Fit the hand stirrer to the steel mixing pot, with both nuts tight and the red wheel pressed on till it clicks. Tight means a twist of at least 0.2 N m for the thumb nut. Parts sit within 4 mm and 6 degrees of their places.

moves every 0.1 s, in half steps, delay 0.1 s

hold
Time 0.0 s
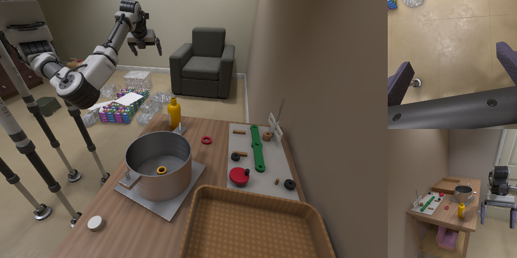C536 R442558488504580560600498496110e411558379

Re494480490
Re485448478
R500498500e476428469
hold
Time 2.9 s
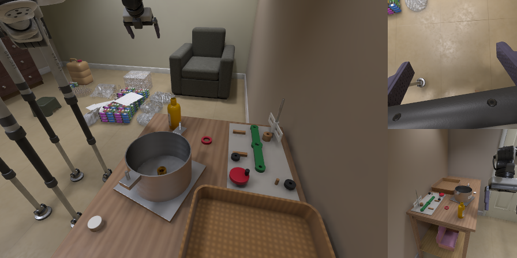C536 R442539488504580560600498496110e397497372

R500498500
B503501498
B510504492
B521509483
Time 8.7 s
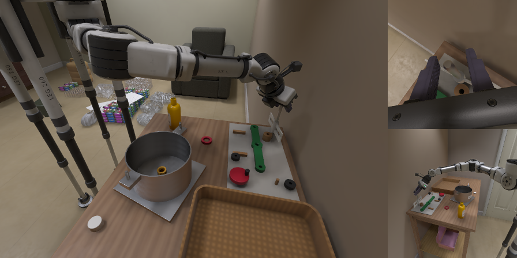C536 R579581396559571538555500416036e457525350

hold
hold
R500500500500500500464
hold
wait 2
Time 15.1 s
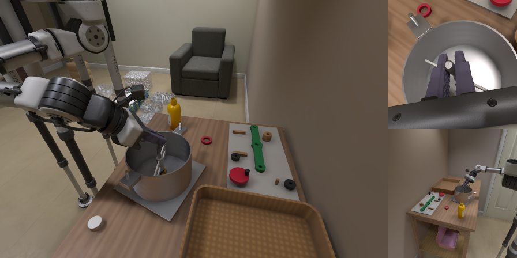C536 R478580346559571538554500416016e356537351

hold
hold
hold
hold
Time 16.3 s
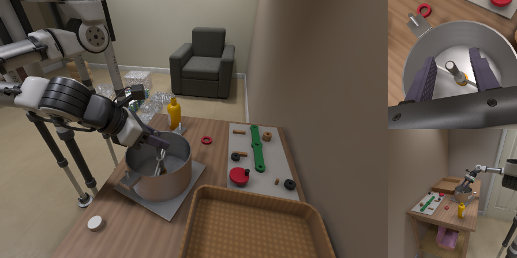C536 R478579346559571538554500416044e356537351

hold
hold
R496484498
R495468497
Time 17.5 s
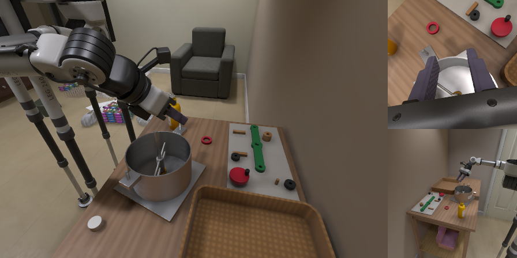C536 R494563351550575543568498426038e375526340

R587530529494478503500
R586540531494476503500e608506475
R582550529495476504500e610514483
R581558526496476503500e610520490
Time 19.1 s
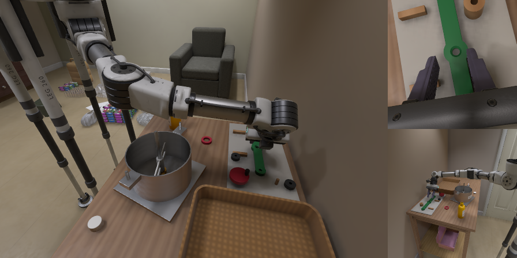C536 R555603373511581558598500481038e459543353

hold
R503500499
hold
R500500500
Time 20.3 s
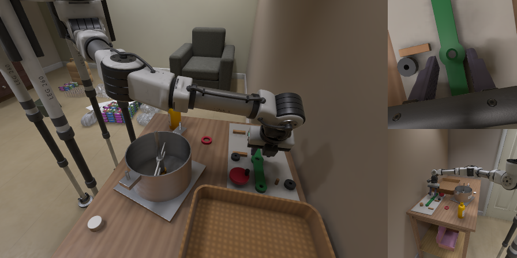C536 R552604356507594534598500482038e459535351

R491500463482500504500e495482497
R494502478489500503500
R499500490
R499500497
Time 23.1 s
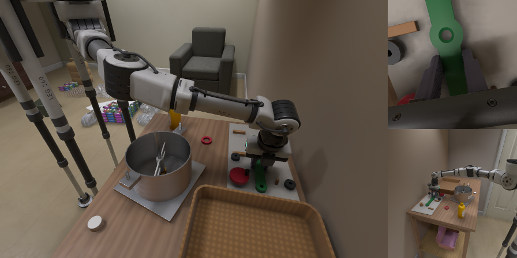C536 R551610353505597524598499482028e459536351

R490430497502504501500e484454487
R484414496502506501500
R481404494500508500500
R470406493500508500500
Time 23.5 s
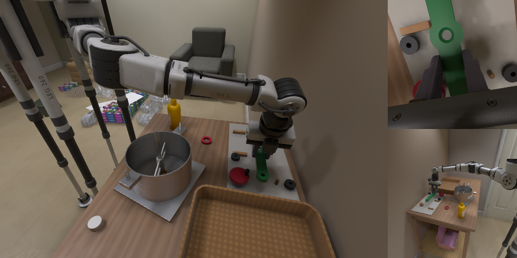C536 R548594352506597524598499478028e454526347

R460414489500508500500e453450477
R447432484502510501500e438452475
R433450481502510501500
R419470478500510500500
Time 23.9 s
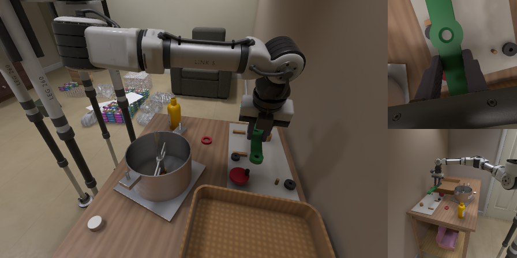C536 R539578350508597524596499471028e441516341

R406484476500510500500
R401488473502510501500
R399488472502510501500e397482484
R399484472502510501500
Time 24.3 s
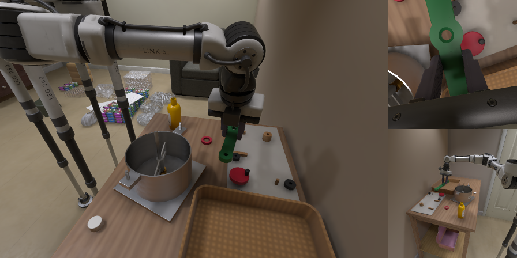C536 R518574344510597523593499464028e419512336

R398478474502510501500
R399474472502510501500
R401472473500510500500e400480511
R409472475500508500500e412480515
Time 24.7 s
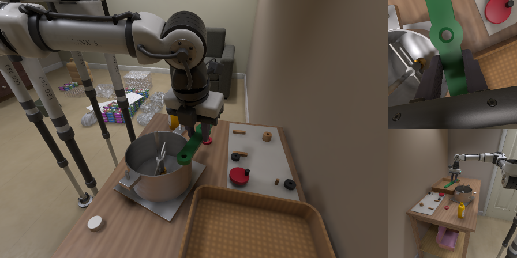C536 R496569338511597523590500457028e396509337

R420474479502508501500e424484518
R441482483502506501500e444490515
R458486489500504500500
R474490493500502500500
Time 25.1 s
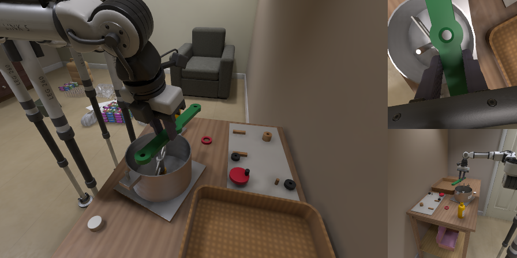C536 R481565333513597522588499452028e383506340

R487496495
hold
hold
R500498500
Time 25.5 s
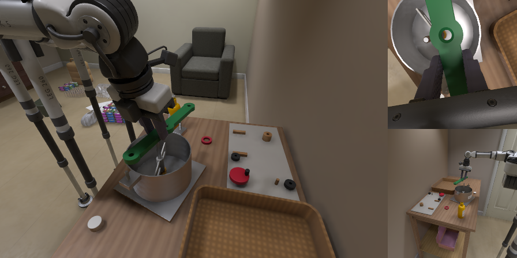C536 R478564333513597522587500451028e382506340

hold
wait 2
R489500508
R479502513
R472504517501502498500
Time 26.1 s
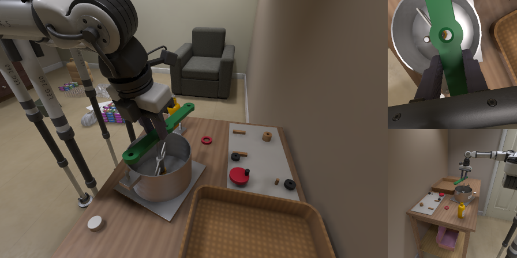C536 R477564334513597522587500451028e379506341

R471508516
R477514513502500501500
R486518508e488502505
R494526503e495504502
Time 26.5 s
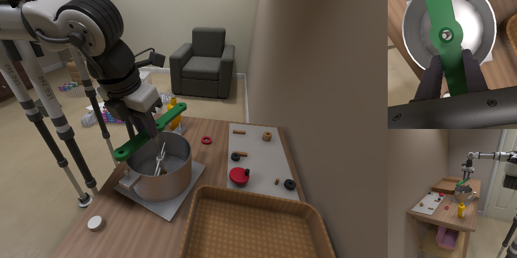C536 R471566336513597523587500451028e374507343

R497530501
R500534500
R500536500
R502532501
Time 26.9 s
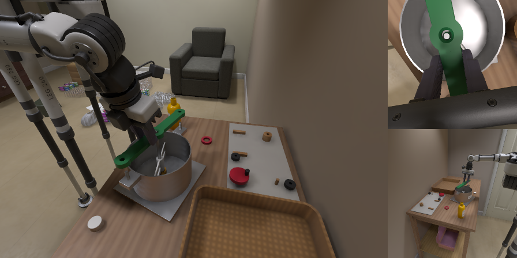C536 R471574337513597523587500451028e374510342

R500528500
R500524500
R501522498
R500522500
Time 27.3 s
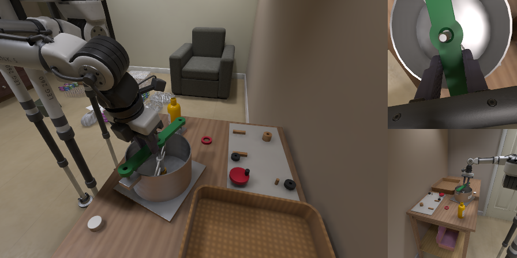C536 R471580337513597523587500451028e374514341

R500522500
R500518500
R500512500e500500500
R500506500
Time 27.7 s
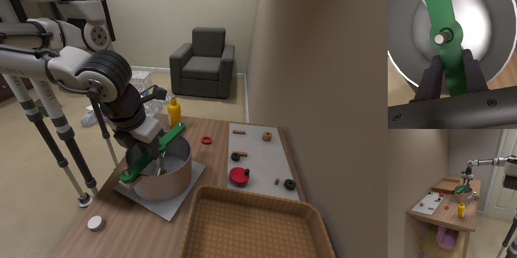C536 R471584337513597523587500451028e375515341

hold
hold
R500502500500500500517
hold
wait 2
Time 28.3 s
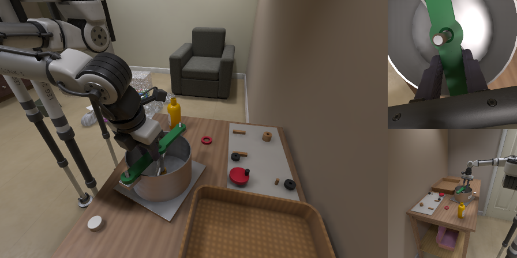C536 R471585337513597523587500451032e374515341

hold
hold
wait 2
R500484500
R500464500
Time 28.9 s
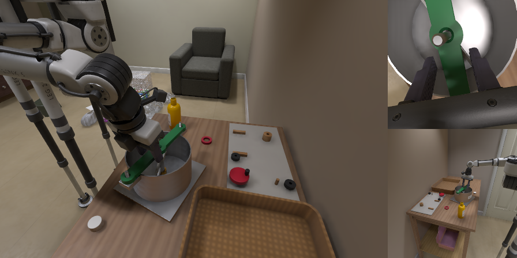C536 R471585337513597523587500451045e374515341

R500448500
R504438500497498501497
R518436505496494500500e515460501
R532442513495492502500
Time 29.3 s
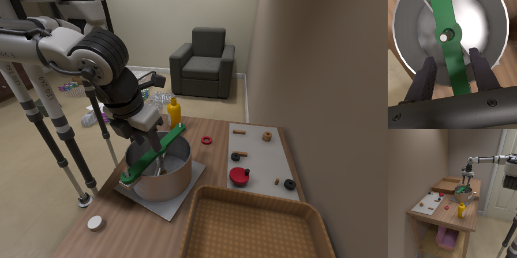C536 R472573337513597521588499452045e376508342

R552458522494492503500
R570472530492490502500
R585488533492488502500
R592502537492490502500e595486486
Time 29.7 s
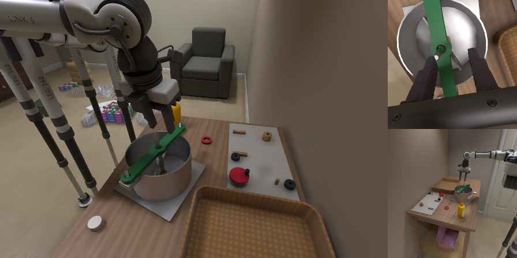C536 R484564342510598517591498458042e390503339

R592516537492490502500e599492490
R587528537492488502500e597500494
R582544534492488502500
R575558530492490502500
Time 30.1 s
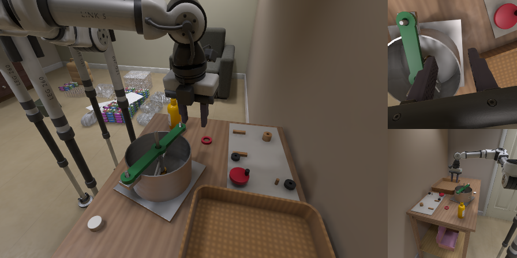C536 R504569350506599512594498466042e412503337

R570572527492490502500
R567578528492490502500
R565582527492488502500e581536510
R563580526492488502500e583538516
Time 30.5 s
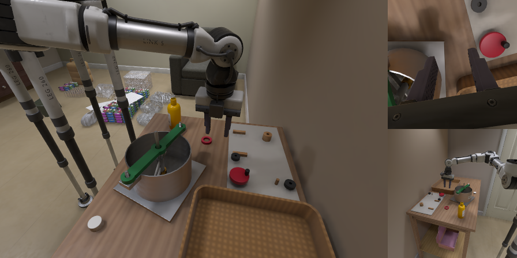C536 R519584357503600506597499474042e431511339

R560574524492490502500e576538519
R552566522495492502500e566534521
R540550515495494502500
R528534511496496500500
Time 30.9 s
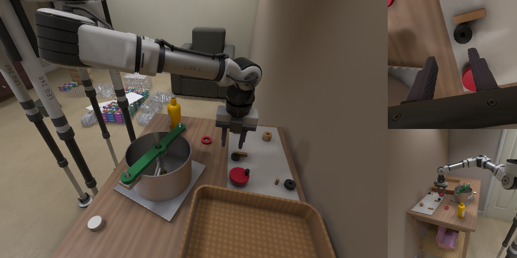C536 R531600362500600501598500481042e445519343

R517520507498496499500
R510510503
hold
hold
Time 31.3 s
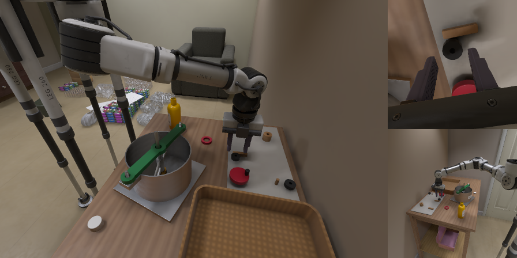C536 R534604363500600500599500484042e448521344

hold
R500514500
R500528500
R497536501
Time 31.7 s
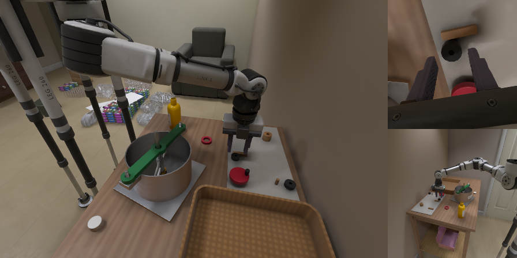C536 R534607363500600500599500484042e448523344

R498534499
R500528500
R501520503e505502503
Re504496502
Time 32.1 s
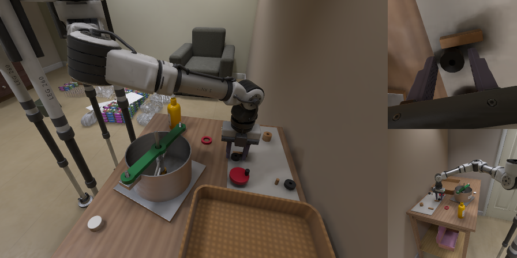C536 R534613363500600500599500484042e449526345

hold
R501500498
hold
R500500500500500500460
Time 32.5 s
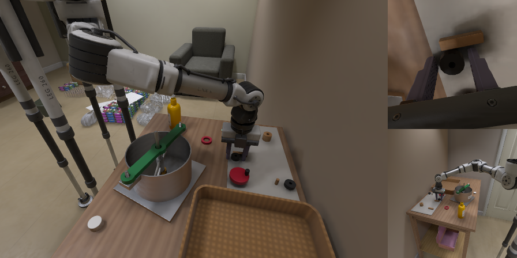C536 R534613363500600500599500484042e449525345

hold
hold
hold
hold
hold
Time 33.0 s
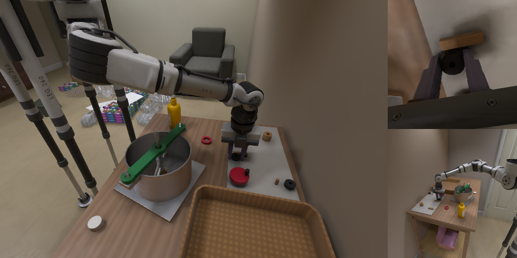C536 R534613363500600500599500484029e449525345

hold
hold
R497484501
R493468501500496500500
R486454501500490500500
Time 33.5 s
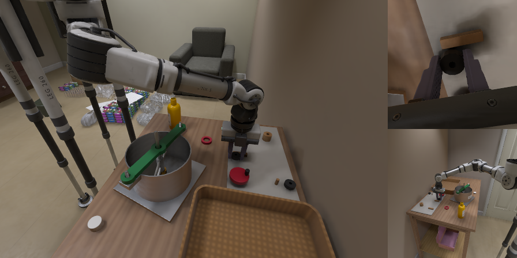C536 R534609363501600500599499485029e448524344

R476446503500486500500
R464434503500478500500e466456488
R452428504501470503500e457450488
R445426504502466501500e446452486
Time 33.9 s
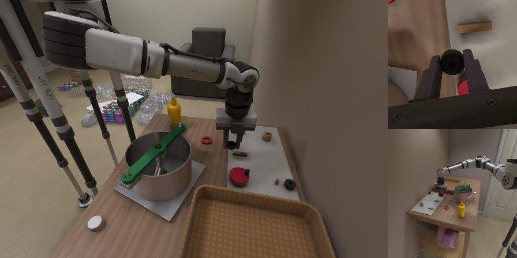C536 R526596364500600500600500501029e440515341

R441428504500464500500
R434434505500462500500
R431440505500462500500
R424450506501462503500e429470493
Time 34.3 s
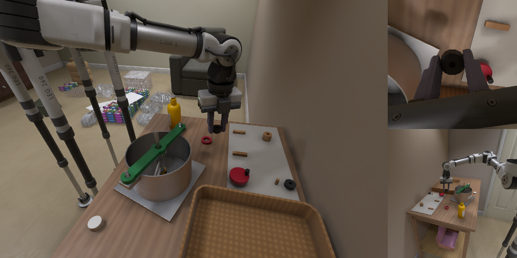C536 R512581364501600500596499528029e426506338

R421460507501462503500e427470496
R422472505500466500500e426480498
R428480506500470500500e428486499
R443488505502476501500
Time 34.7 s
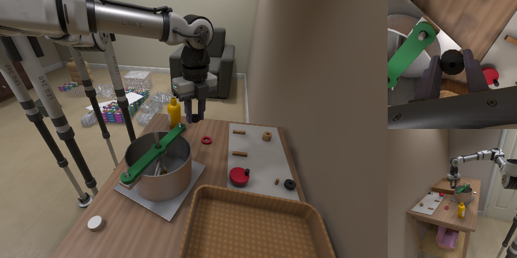C536 R495575366500600500585500552029e409501338

R461492504502484501500
R477496501500490500500
R488496500
hold
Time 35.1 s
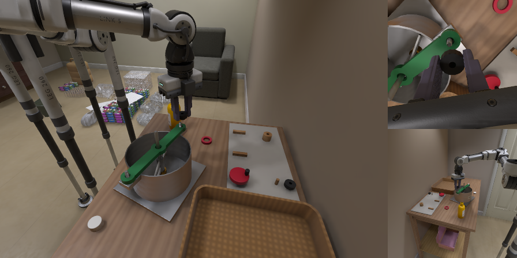C536 R489573366500600500581500559029e403501338

hold
hold
R499502502
R496506503
R495508504
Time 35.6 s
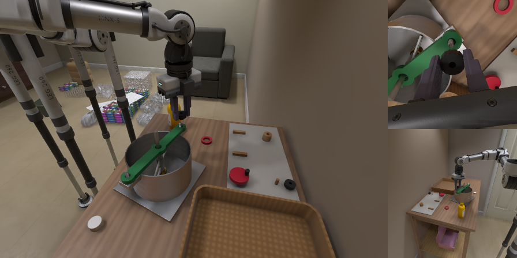C536 R489574366500600500581500559029e403501338

R497508505
R497508505
R496508507
R497508505
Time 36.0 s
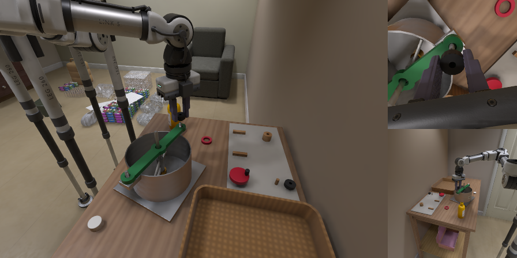C536 R488575368500600500581500559029e403502338

R498508504
R499510502
R499510502
R500510500
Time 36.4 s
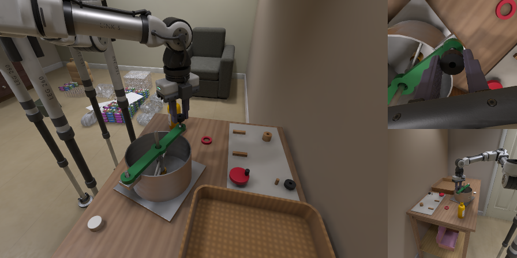C536 R488578368500600500581500559029e403503337

R500510500
R500510500
R500510500
R500510500
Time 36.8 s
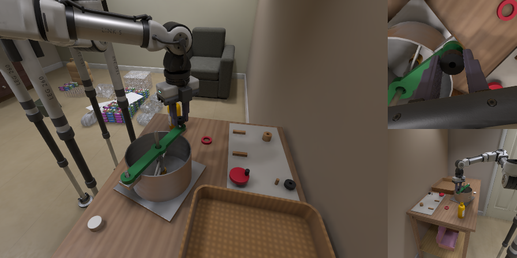C536 R488580368500600500581500559029e403504337

R500510500
R500510500
R500510500e506500501
R500512500e502498501
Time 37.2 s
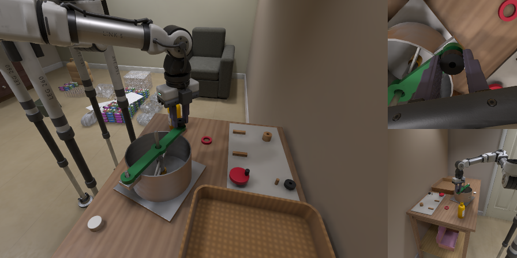C536 R488581368500600500581500559029e404505337

hold
hold
hold
R500508500500514500500
R500504500500530500500
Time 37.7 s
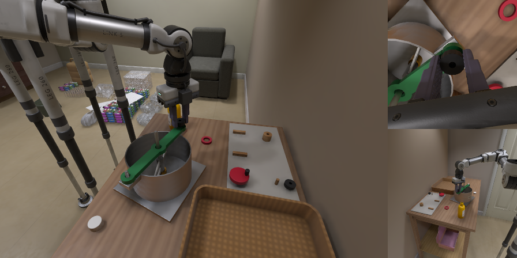C536 R488581368500600500581500558029e404504337

R500504500500540500500
R500502500500548500500
R500502500500566500500e504484505
R500502500500582500500
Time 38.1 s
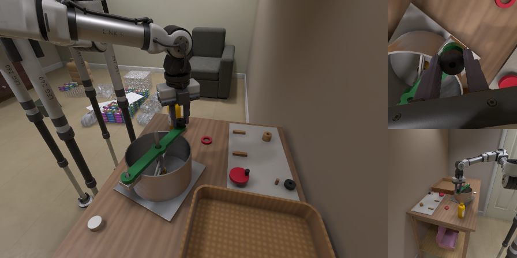C536 R488581368500600500596500529029e404502338

R500502500500590500500e505478507
R500502500501590503500
R500502500501590503500e500514496
R500502500500588500510
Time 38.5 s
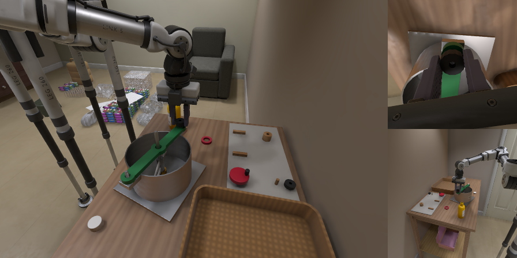C536 R488581368500600500593500464029e404500338

R499502502500574500509
R499502502501548503500
R499502502502504501500
R500502500500462500500
